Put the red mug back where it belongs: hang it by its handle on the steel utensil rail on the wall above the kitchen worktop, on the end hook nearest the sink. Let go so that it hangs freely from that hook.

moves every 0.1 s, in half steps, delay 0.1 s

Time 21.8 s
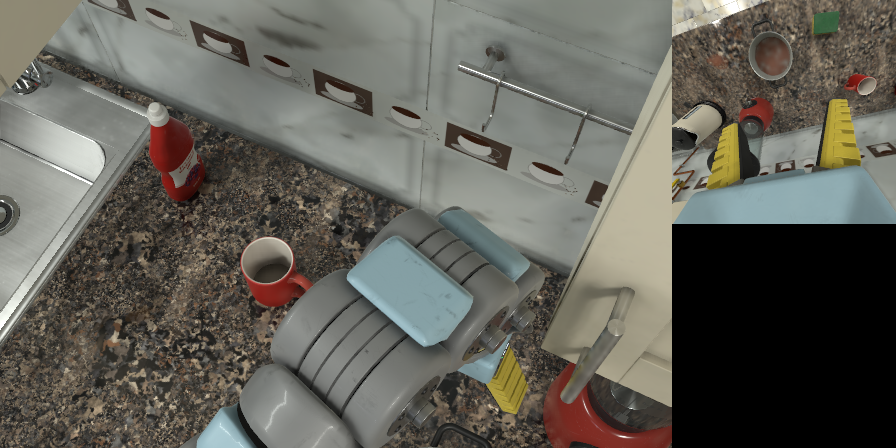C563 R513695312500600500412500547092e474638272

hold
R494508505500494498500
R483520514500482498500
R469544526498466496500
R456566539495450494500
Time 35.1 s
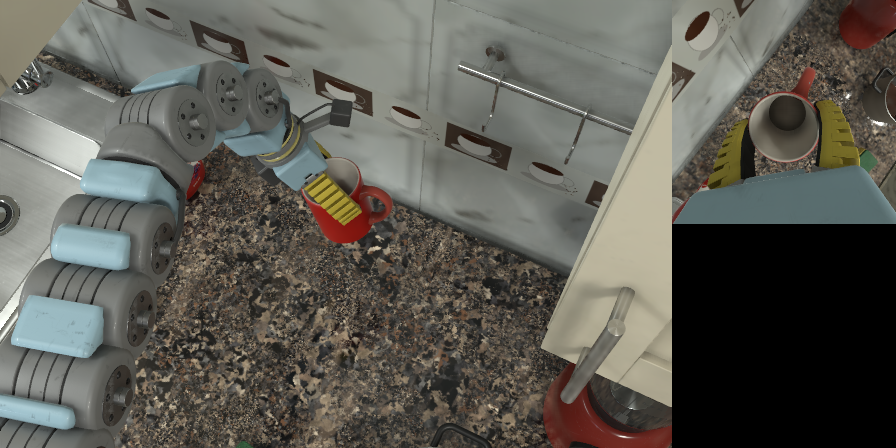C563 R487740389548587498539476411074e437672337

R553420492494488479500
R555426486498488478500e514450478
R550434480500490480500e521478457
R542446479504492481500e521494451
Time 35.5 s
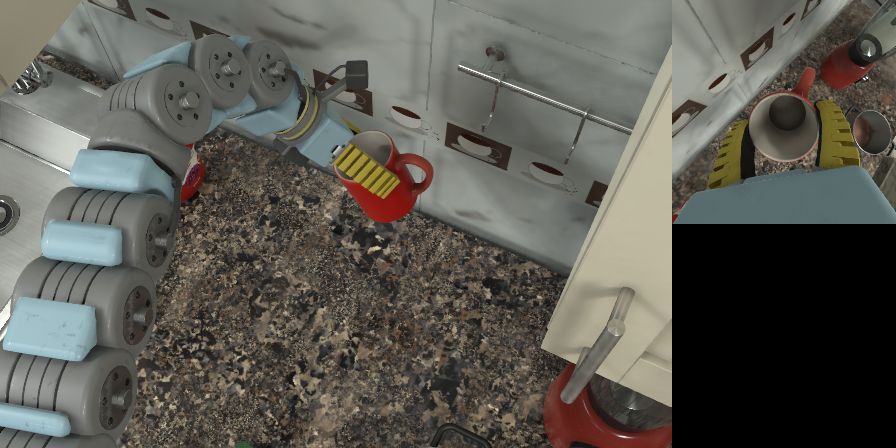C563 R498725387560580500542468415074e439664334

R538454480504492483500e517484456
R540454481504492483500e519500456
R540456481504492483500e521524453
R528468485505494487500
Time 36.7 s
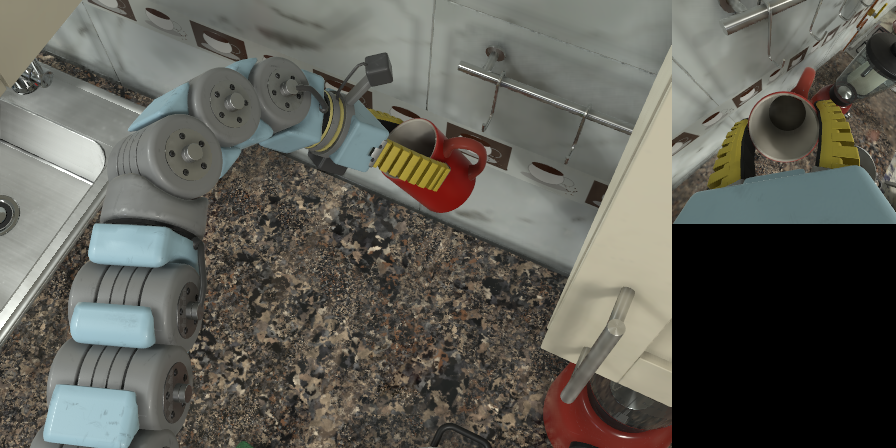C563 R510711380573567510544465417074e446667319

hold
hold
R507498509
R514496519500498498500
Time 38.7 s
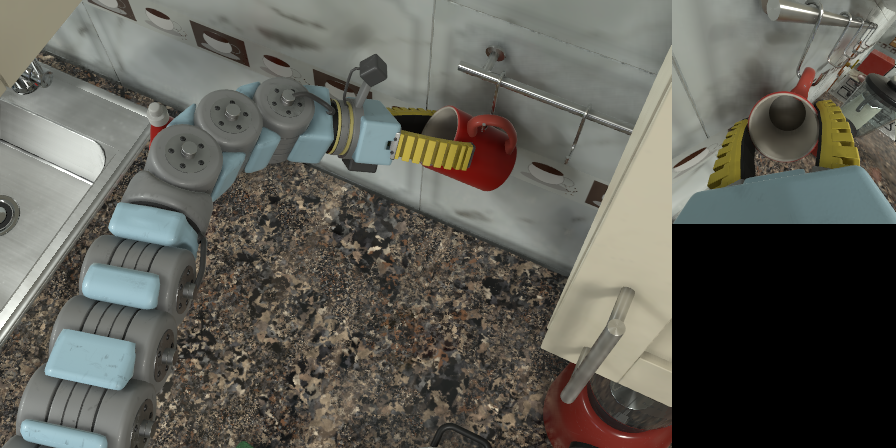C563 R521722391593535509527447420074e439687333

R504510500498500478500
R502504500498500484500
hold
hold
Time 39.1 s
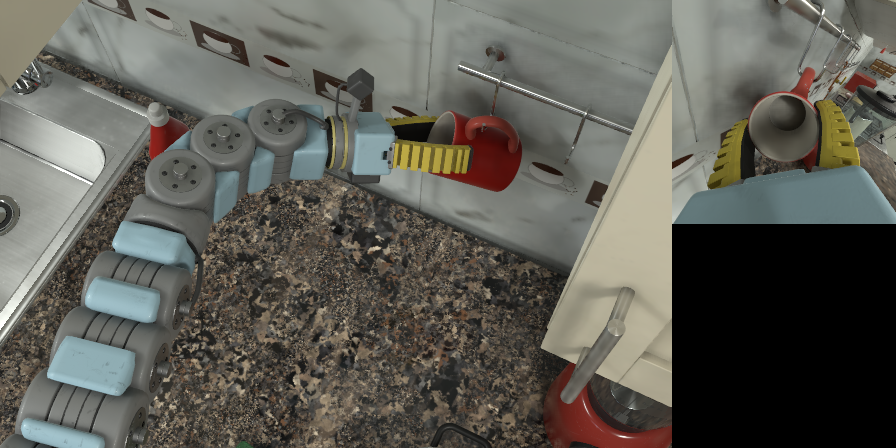C563 R522723391597521508519443420074e436699334

hold
hold
hold
R502500498
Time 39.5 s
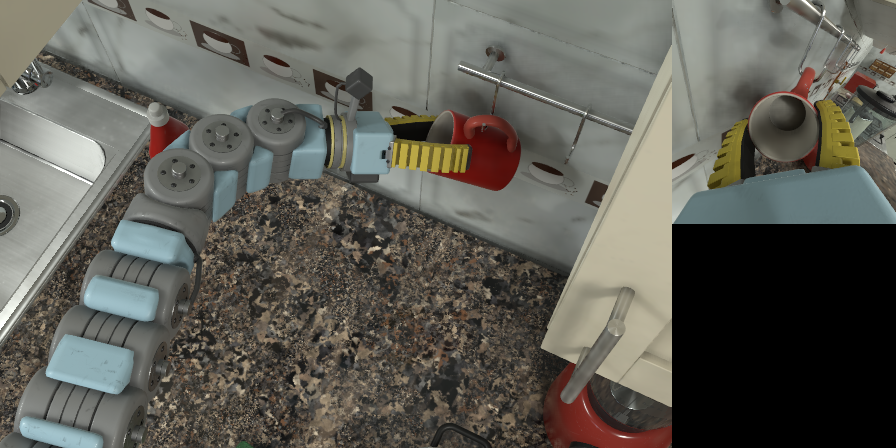C563 R522723391597521508519443420074e435699334

hold
hold
hold
R500502500500500500513
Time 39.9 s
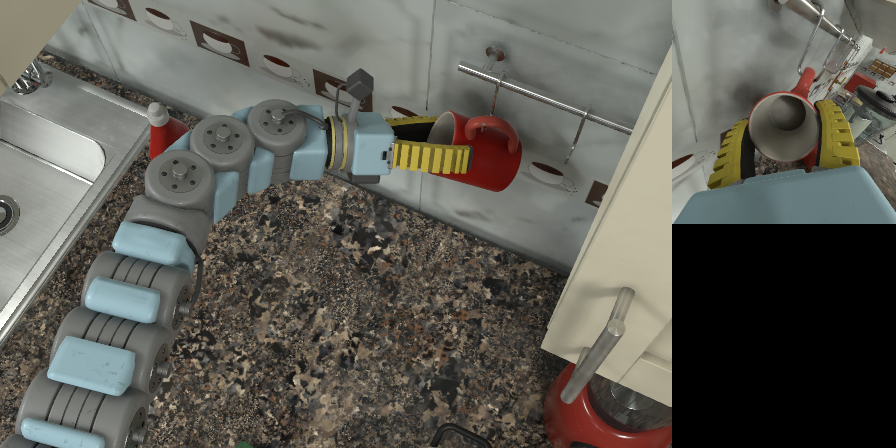C563 R522723391597521508519443420074e436700334

hold
hold
hold
R500498500
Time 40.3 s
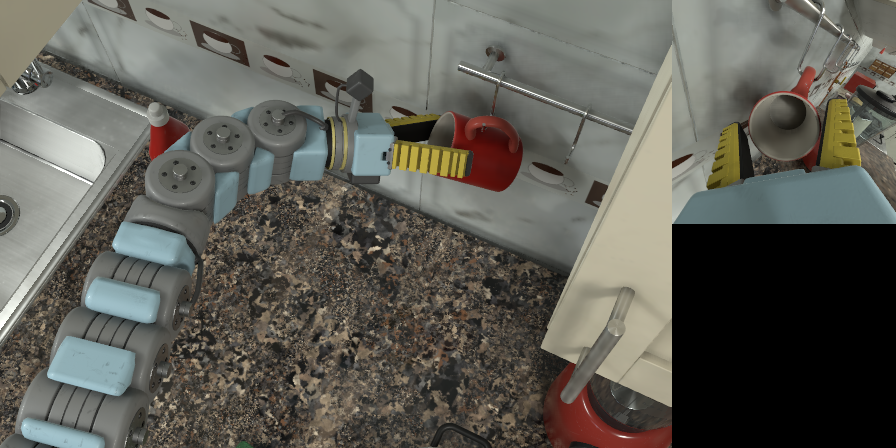C563 R522724391597521508519443420092e436700334

R492498501
R482496500
R468494498
R459490493
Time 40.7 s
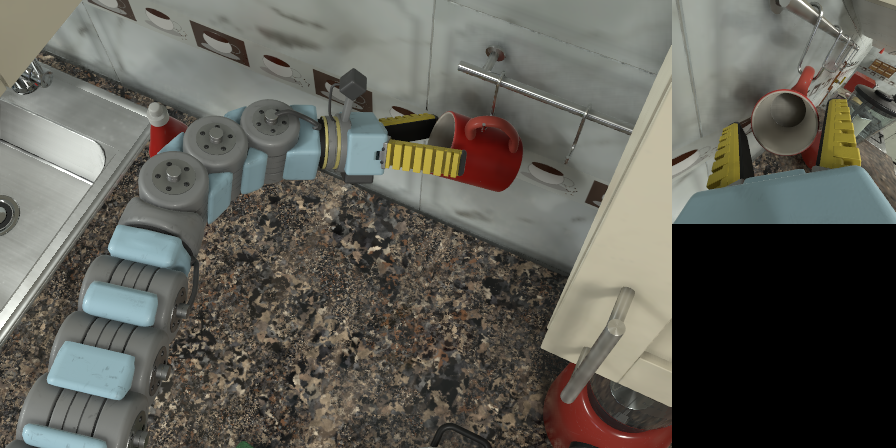C563 R518723391597521509520443420092e434701332

R448490484e467524474
R441490474e458530466
R438492469
R442490468
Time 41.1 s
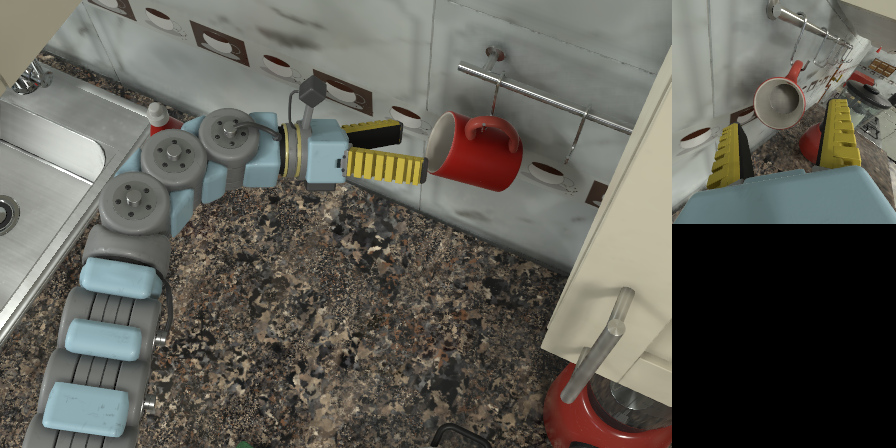C563 R507720387597522509520443420092e428705327

R455492475e457520477
R472494483e466520488
R487500491e482514498
Re494504501
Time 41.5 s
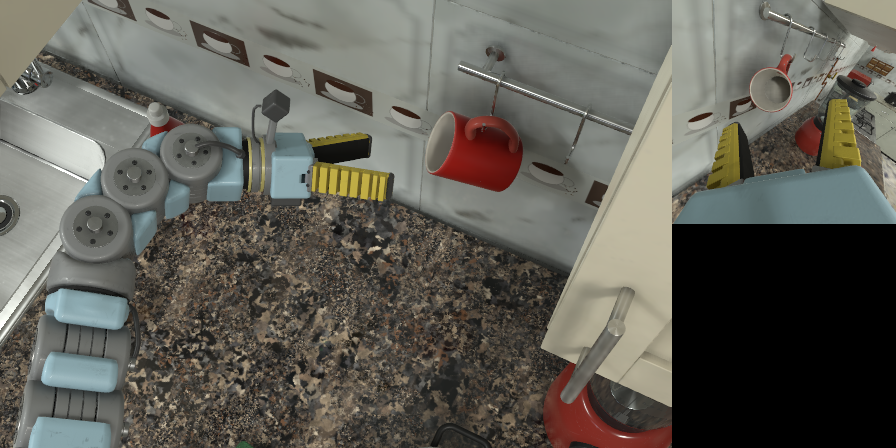C563 R499719382597522509520443420092e419709322

hold
hold
hold
hold
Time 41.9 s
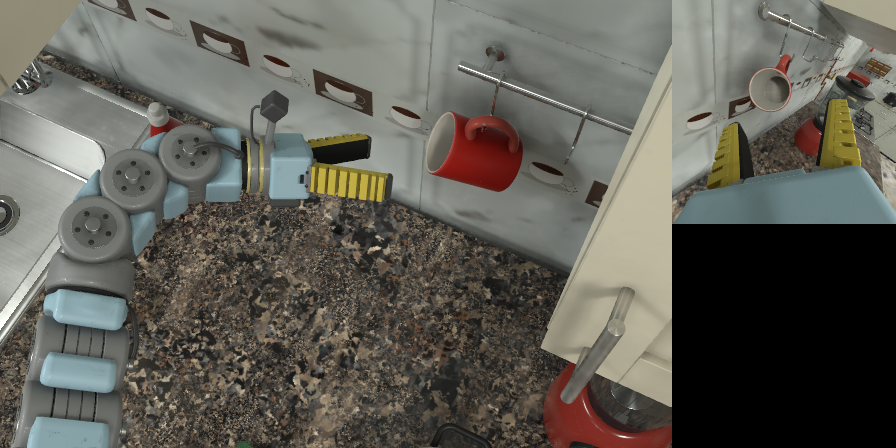C563 R498719382597521508519443420092e418709322

hold
R498500500
hold
hold
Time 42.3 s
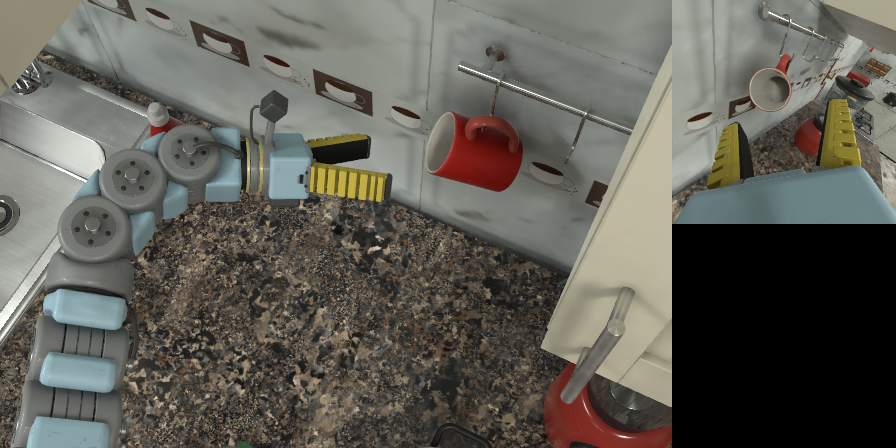C563 R498719382597521508519443420092e418709322

hold
hold
hold
hold
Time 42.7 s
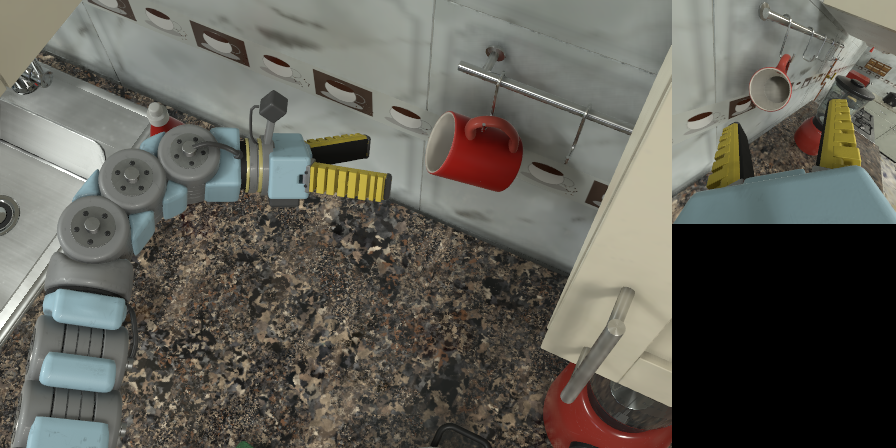C563 R498719382597521508519443420092e418709322

hold
hold
hold
hold
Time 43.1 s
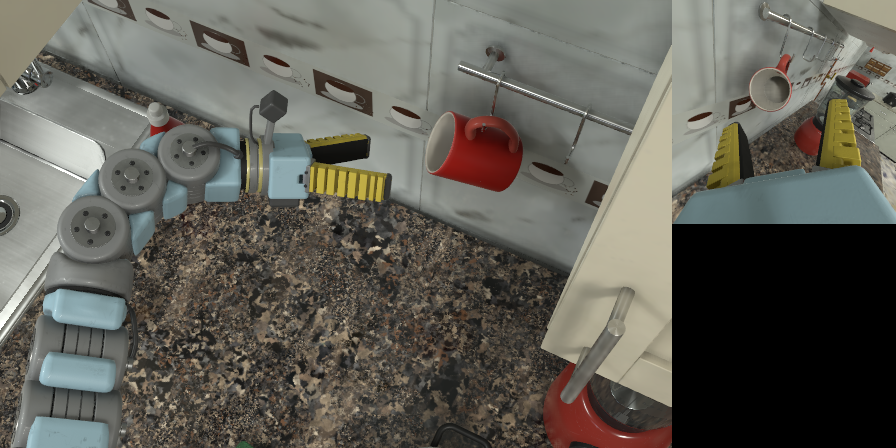C563 R498719382597521508519443420092e418709322

hold
hold
hold
hold
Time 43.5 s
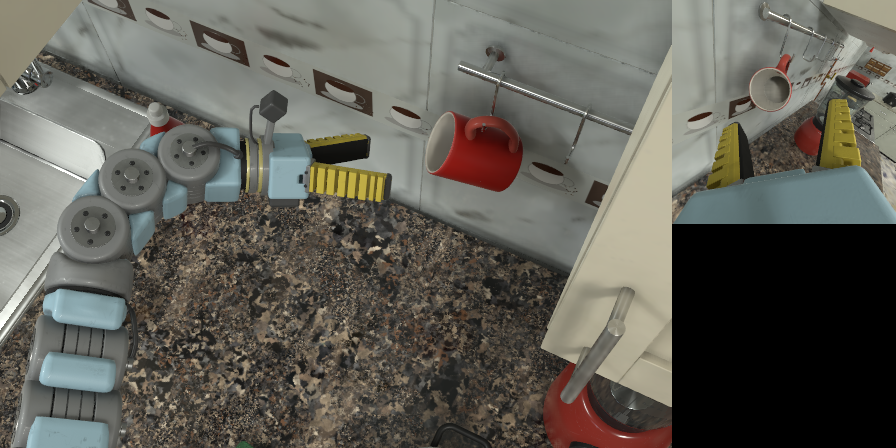C563 R498719382597521508519443420092e418709322

hold
hold
hold
hold
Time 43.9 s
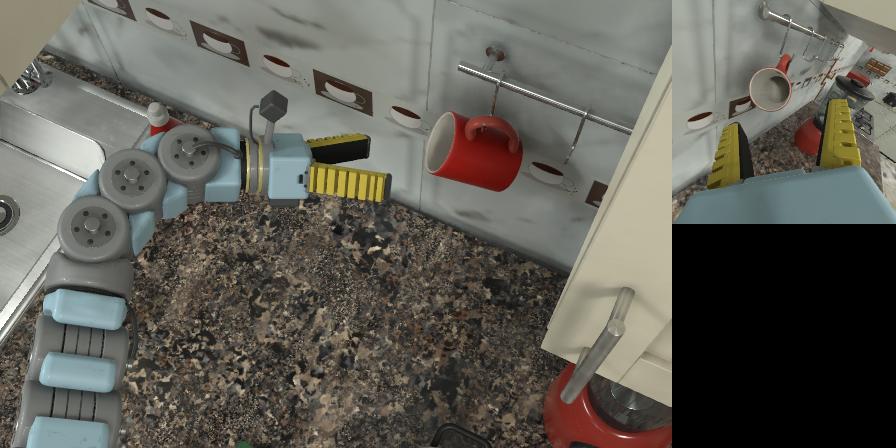C563 R498719382597521508519443420092e418709322

done
